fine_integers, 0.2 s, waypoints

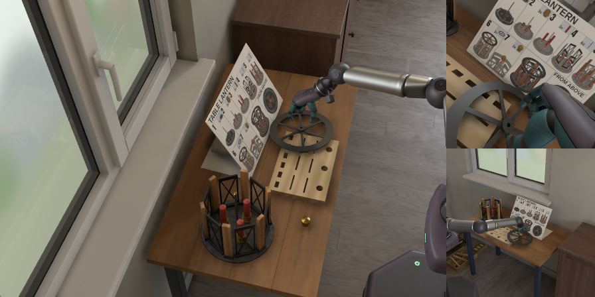R 614 -370 84, 1 14 -99, 99 14 3, 37, tips 15 11 125, 15 82 125, 7 44 75, -10 40 66, -21 39 60. Base. Camera 410 1055 1631, 22 -60 -77, -96 -28 -5
61440,-37034,8362,-20057,-23065,-1698,3703,1504,1102,12466,1514,8215,12540,658,4394,7453,-980,3999,6605,-2108,3856,5971,0,0,0

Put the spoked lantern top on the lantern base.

61388,-37088,6151,-19803,-23288,-1730,3688,1514,1112,12468,1551,8207,12553,657,4392,7460,-997,4034,6653,-2079,3860,5980,7,2,0
